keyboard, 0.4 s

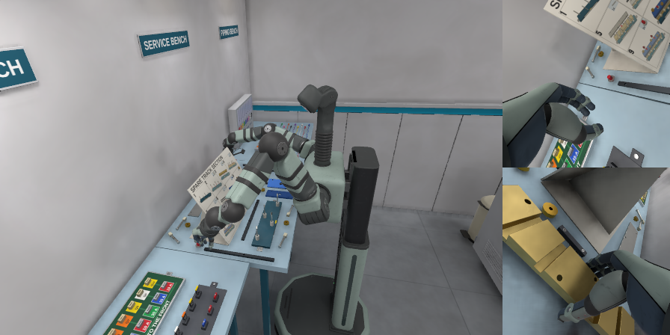R -171 822 1402, 8 99 14, -26 16 -95, 73, tips 12 -3 105, 17 82 105, 4 82 105, -10 82 102. L -199 692 713, 0 100 0, 76 0 -65, 22, tips 12 -22 104, 20 -57 105, 5 -57 105, -9 -34 55. Base. Camera 842, -3 48 88, 100 6 0

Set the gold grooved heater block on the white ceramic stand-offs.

R> x9 thumb 0 4 0 index 1 -4 0 middle 0 -6 0 ring 0 -7 0
